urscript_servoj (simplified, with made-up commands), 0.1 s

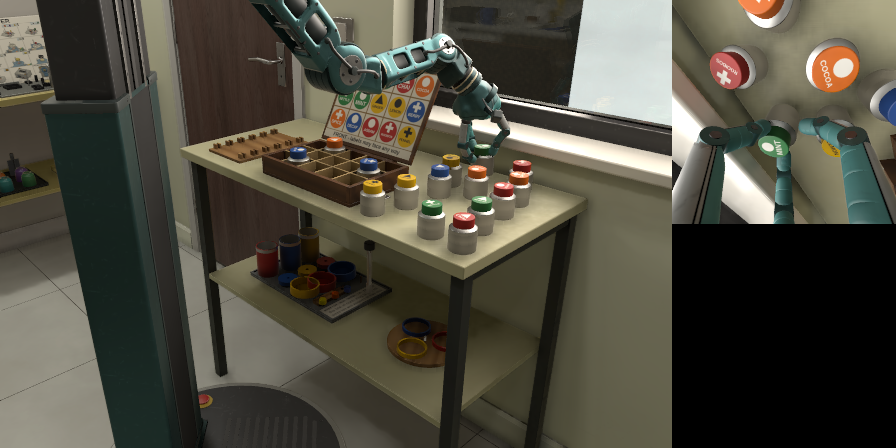R joints -37 33 63 -35 -60 -114, 571 313 69, 19 18 -97, -95 29 -13, 40, tips 0 -27 152, 25 15 152, -25 15 154. Torso joints 685. Base. Camera 233 -998 498, 1 91 -42, 100 -2 -1
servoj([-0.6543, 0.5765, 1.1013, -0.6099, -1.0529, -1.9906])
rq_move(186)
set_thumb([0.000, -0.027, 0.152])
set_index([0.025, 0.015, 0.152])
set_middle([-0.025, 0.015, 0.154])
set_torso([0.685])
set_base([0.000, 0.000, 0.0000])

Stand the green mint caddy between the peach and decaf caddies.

servoj([-0.6007, 0.4960, 1.3594, -0.4494, -1.1161, -2.2806])
rq_move(212)
set_thumb([0.000, -0.017, 0.148])
set_middle([-0.012, 0.007, 0.149])
set_base([0.000, 0.000, 0.0001])
